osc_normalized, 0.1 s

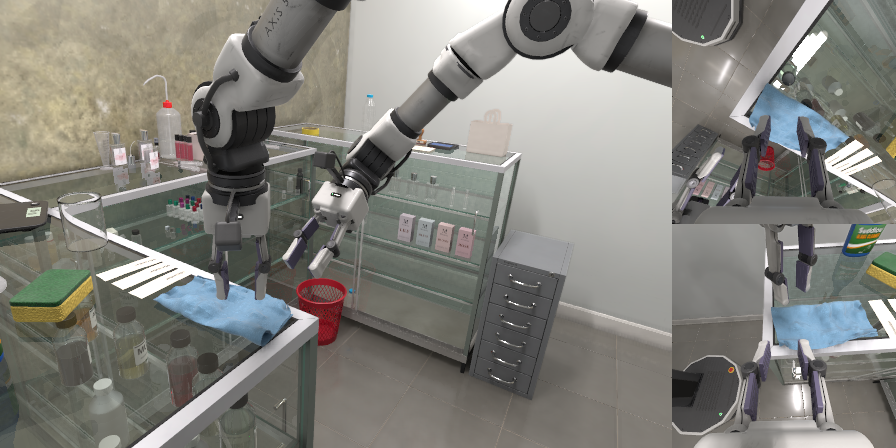R 640 42 1071, -5 81 -58, 100 6 0, 35. L 649 155 1073, 6 -7 -100, 75 67 0, 34. Camera 275 469 1346, 55 -75 -36, -79 -61 5

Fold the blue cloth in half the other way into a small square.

[-0.011, 0.061, -0.007, 0.021, -0.007, 0.006, 0.26, -0.046, 0.012, -0.010, -0.013, -0.014, -0.154, 0.28]
